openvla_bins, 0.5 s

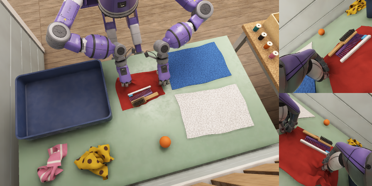R -70 -63 1111, 0 37 93, 25 90 -36, 0, tips 15 42 125, 22 50 126, 4 49 126, -13 47 121. L 125 -72 1123, -1 37 93, -24 -90 35, 3, tips 14 -41 124, 22 -57 125, 4 -61 126, -14 -63 122. Base. Camera 1040, 1 -37 -93

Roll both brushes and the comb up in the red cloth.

126 118 117 128 128 128 0 128 128 128 128 128 128 128 128 128 128 128 128 129 122 119 128 128 128 93 128 133 128 127 125 128 128 126 127 128 127 128 128 128 128
